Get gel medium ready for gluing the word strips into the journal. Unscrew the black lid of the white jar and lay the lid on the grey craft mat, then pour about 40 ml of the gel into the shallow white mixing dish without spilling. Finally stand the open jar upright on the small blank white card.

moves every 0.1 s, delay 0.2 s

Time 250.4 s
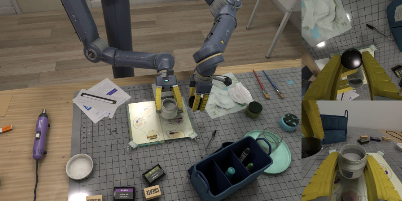C551 R519704398508527404400501492068e433694481 L550695401499600501505501400056e579635483

R456496474502503498500 L508535498
R457496475502503498500 L503527499
R456496475502503498500 L500520500
R457496475502503499500e468497486 L499515500
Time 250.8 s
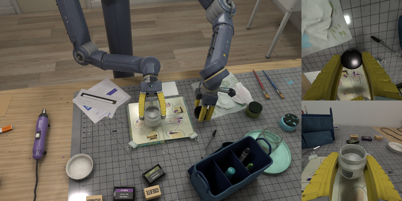C551 R502703387505531405400504496068e420695477 L558711401500600501510501400056e576642484

R457496474502503499500e468496486 L500511500
R456496473503503498500 L500506500
R457497475503503498500 L500502500500499500523
R457499475502503499500
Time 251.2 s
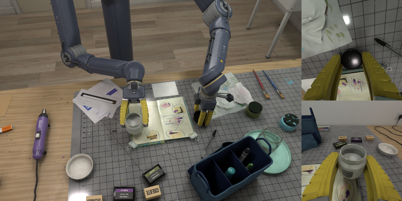C551 R486701378503534406400506500068e407695472 L558718401500600500509500400056e573645484

R460501476502503499500
R464502479502502499500
R468503481502502499500
R470504481502502499500
